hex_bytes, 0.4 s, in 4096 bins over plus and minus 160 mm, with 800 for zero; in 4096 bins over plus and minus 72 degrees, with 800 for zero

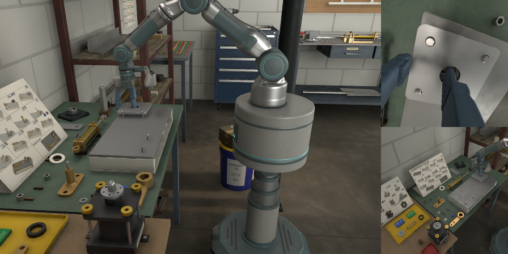R -269 522 1387, 9 100 0, 99 -9 -6, 57. Base. Camera 1441, 0 41 91, 100 0 0

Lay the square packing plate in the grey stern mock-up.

80080087880C806801795800800800
